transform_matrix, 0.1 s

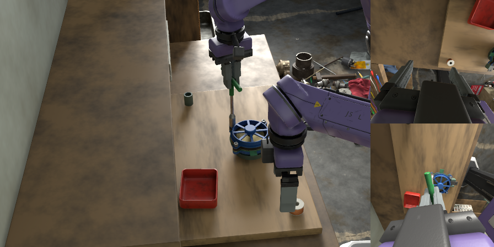R 495 -106 215, 0 0 -100, -94 -35 0, 11. L 410 261 206, 0 0 -100, 0 -100 0, 94. Base. Camera 538 1027 982, 6 -78 -62, -100 -1 -7
right matrix: 0.349 -0.937 -0.003 0.495 -0.937 -0.349 0.004 -0.106 -0.005 0.002 -1.000 0.215; gripper: 0.011
left matrix: 1.000 -0.003 0.000 0.410 -0.003 -1.000 0.004 0.261 0.000 -0.004 -1.000 0.206; gripper: 0.094
base: 0.000 0.000 0.000

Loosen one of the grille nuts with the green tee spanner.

right matrix: 0.669 -0.744 -0.005 0.495 -0.744 -0.669 0.003 -0.106 -0.005 0.002 -1.000 0.215; gripper: 0.000
